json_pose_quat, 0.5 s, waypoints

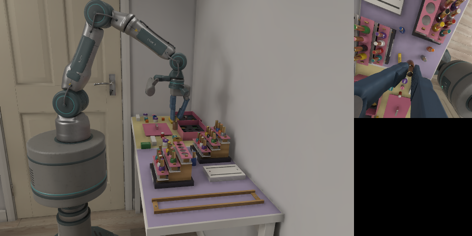R 409 -287 977, -4 2 -100, -94 34 5, 12. Base. Camera -228 -1253 1305, 54 80 -28, 83 -55 3
{"arm": {"position": [0.409, -0.287, 0.977], "rotation": [0.009, 0.572, -0.820, -0.021], "gripper": 0.012}, "base": [0.000, 0.000, 0.000]}

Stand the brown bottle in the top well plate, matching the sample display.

{"arm": {"position": [0.362, -0.393, 0.974], "rotation": [0.011, 0.563, -0.826, -0.019], "gripper": 0.000}}
